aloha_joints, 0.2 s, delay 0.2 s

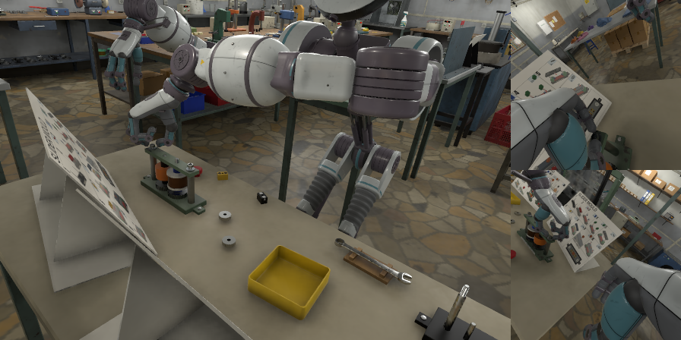R joints 17 78 42 115 90 -81 -1, 574 -531 204, 1 0 -100, 94 35 1, 51, tips 21 22 153, 30 93 155, 6 94 154. L joints 133 15 -97 102 71 -57 49, 691 -225 114, 1 1 -100, -70 71 1, 5, tips 24 -40 133, 26 -77 135, 8 -54 92. Torso joints 349. Base. Camera 1152 532 514, -67 -57 -47, -67 74 7
[2.323, 0.266, -1.701, 1.774, 1.239, -1.002, 0.862, 0.04, 0.024, -0.040, 0.133, 0.026, -0.077, 0.135, 0.008, -0.054, 0.092, 0.298, 1.354, 0.727, 2.011, 1.576, -1.408, -0.023, 0.43, 0.021, 0.022, 0.153, 0.030, 0.093, 0.155, 0.006, 0.094, 0.154, 0.349, 0.000, 0.000, 0.000]

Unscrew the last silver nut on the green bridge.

[2.231, 0.285, -1.605, 1.631, 1.664, -0.912, -0.019, 0.05, 0.024, -0.040, 0.134, 0.027, -0.077, 0.135, 0.008, -0.054, 0.093, 0.300, 1.356, 0.729, 2.010, 1.579, -1.411, -0.022, 0.43, 0.021, 0.022, 0.153, 0.030, 0.093, 0.155, 0.006, 0.094, 0.154, 0.347, 0.000, 0.000, 0.000]
